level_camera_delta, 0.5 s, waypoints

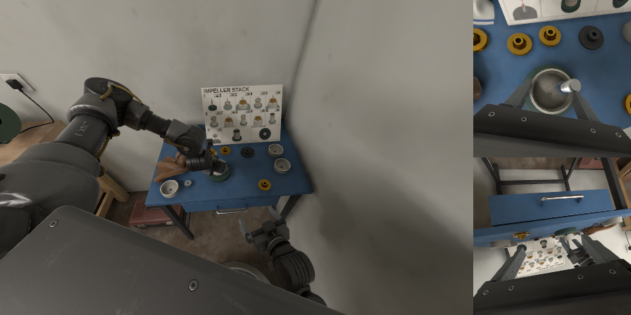R 73 585 210, -34 47 82, -92 0 -38, 110. L -87 603 450, 19 84 51, 94 0 -35, 75. Base. Head 18 50. Camera 1455, 0 77 64, 100 0 0

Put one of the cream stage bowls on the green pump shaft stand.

R501499499501500500500 L500512500501501501494 B500500500
